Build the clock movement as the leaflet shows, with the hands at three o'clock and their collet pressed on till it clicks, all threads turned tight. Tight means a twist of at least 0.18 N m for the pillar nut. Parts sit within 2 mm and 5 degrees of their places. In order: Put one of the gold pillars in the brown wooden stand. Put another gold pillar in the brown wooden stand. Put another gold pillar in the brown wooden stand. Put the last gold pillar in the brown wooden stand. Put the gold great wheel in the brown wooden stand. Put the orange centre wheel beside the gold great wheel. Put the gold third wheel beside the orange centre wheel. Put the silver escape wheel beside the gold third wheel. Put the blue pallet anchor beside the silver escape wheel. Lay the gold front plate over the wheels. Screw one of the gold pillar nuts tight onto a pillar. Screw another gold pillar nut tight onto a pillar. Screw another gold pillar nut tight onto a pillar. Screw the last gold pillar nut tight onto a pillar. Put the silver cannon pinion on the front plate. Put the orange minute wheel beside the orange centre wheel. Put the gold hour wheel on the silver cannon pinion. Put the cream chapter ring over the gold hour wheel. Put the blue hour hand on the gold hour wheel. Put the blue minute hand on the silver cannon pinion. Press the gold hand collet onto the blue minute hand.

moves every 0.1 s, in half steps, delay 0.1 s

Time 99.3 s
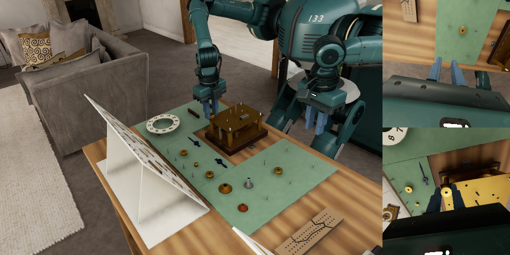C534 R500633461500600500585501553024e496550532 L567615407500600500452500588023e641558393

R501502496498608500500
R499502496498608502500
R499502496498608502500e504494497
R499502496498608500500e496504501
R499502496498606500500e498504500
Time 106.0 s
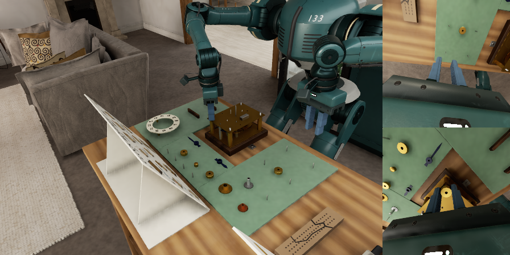C534 R499633461500600499509501600024e492562535 L567615407500600500452500588023e641558393

R501500496498612500500
R501500496498610500500
R501500496498612500500
R501500496498612502500
R501500496498612502500e507480495
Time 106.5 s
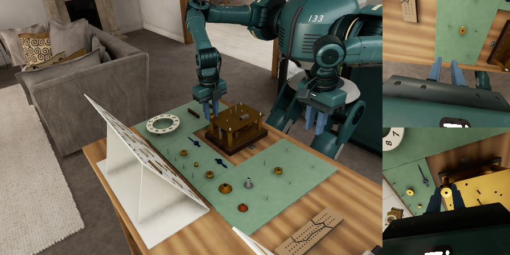C534 R500633461500600500589500546024e492560535 L567615407500600500452500588023e641558393

R501500496498610500500
R501500496498610500500
R499500496498612500500
R499500496498612500500
R499500496498612502500e511478491
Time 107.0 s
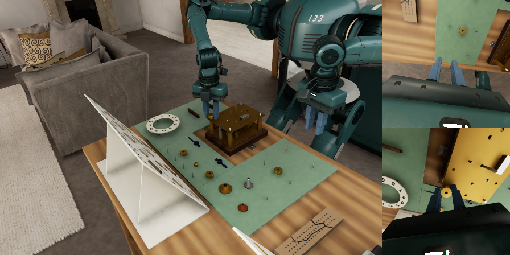C534 R500634461500600500586500450024e494556534 L567615407500600500452500588023e641558393

R499500496498612502500
R499500496498612500500
R499500496498610500500
R498500498498610500500
R498500498498612500500e513476490
